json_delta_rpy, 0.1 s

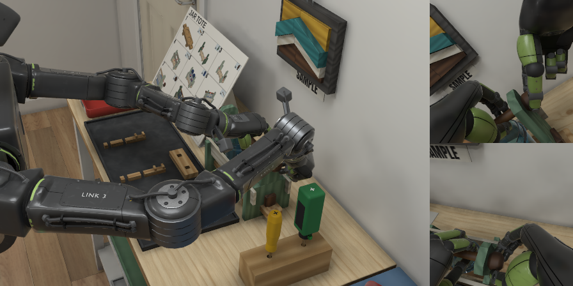R 638 -124 168, -31 55 -78, 94 4 -34, 22, tips 16 27 124, 24 66 125, 5 62 124, -10 43 56, -22 42 51. L 632 -56 164, 42 5 -91, -90 -11 -42, 5, tips 17 -35 124, 25 -55 125, 7 -56 125, -10 -43 56, -22 -42 51. Base. Camera 167 -993 916, 28 77 -57, 94 -33 2

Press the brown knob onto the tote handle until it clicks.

{"right": {"grip": 0.09, "thumb": {"thumb_x": -0.1, "thumb_y": -9.1, "thumb_z": 2.0}, "index": {"index_x": 1.1, "index_y": 6.0, "index_z": 1.0}, "middle": {"middle_x": 0.0, "middle_y": 3.0, "middle_z": 1.0}}, "left": {"position": {"x": 0.1, "y": -0.7, "z": -0.3}, "grip": 0.06, "thumb": {"thumb_x": -0.2, "thumb_y": 8.9, "thumb_z": 1.7}, "index": {"index_x": 2.3, "index_y": -5.7, "index_z": 0.9}, "middle": {"middle_x": 1.5, "middle_y": -4.5, "middle_z": 0.9}}}
